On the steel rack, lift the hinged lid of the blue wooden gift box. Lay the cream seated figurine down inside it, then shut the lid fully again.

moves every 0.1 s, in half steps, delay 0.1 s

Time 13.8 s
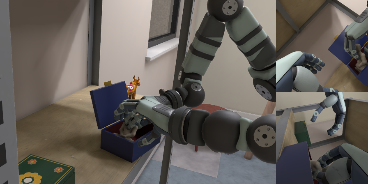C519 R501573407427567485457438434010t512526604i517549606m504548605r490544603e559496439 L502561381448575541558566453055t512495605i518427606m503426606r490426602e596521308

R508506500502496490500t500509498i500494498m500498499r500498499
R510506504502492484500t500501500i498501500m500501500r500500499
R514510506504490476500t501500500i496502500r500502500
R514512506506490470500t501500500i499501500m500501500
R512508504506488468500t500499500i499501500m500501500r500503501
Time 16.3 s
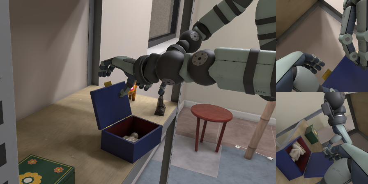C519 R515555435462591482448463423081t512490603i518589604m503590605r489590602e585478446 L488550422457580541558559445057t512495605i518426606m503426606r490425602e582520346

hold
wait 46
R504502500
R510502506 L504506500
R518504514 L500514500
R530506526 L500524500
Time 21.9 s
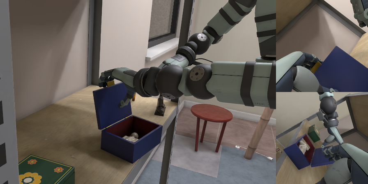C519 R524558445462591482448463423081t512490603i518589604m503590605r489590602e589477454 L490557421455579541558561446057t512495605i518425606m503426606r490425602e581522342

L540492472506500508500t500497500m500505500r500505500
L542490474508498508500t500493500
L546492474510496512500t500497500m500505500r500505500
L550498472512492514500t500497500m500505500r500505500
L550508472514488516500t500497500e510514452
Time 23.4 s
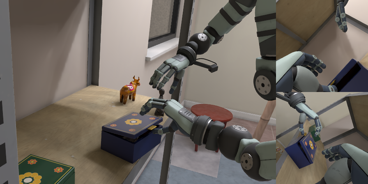C519 R524558445462591482448463423081t512490603i518589604m503590605r489590602e589477455 L514567405429555544546584471041t512487605i518434606m504434605r490434602e585532318

L506514498
L508514496502498502500
L514512490
L528506482
L544500472t500502500i500499500m500498500r500498500
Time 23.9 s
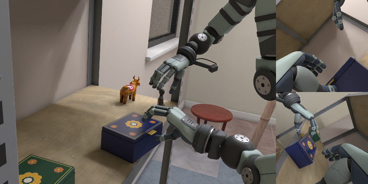C519 R524558446462591482448463423081t512490603i518589604m503590605r489590602e589477455 L517570403428553544546585472041t512487605i518434606m504434605r490434602e585534317

L560496460t500505500i500495500m500495500r500494500e524492460
L568490454t500509500i500492500m500492500r500491500e532494452
L560490462t500511500i500490500m500490500r500490500
L546494472t500511500i500489500m500489500r500489500
L526498484t500511500i500489500m500489500r500490500
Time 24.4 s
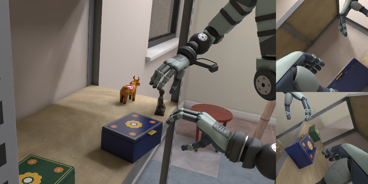C519 R525558445462591482448463423081t512490603i518589604m503590605r489590602e589477455 L531568393428553544545585472064t512499605i518422606m503422605r489421602e592533306

L512500494t501511499i500492499m500489500r500492500
Lt501508498i500493498m500492500r500492500
hold
Lm500498500
hold
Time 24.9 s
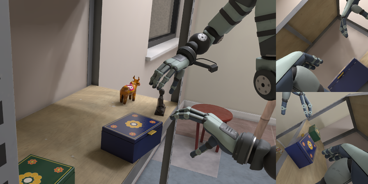C519 R525558445462591482448463423081t512490603i518589604m503590605r489590602e589477455 L532568392428553544545585472080t513511603i518415605m503411605r489410602e593533305

hold
hold
hold
hold
hold
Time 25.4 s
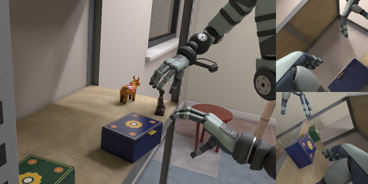C519 R525558445462591482448463423081t512490603i518589604m503590605r489590602e589477455 L532568392428553544545585472080t513511603i518414605m503410605r489410602e593533305

hold
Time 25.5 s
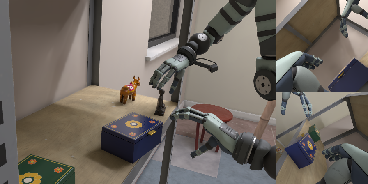C519 R525558445462591482448463423081t512490603i518589604m503590605r489590602e589477455 L532568392428553544545585472080t513511603i518414605m503410605r489410602e593533305

hold
hold
hold
hold
hold
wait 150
done
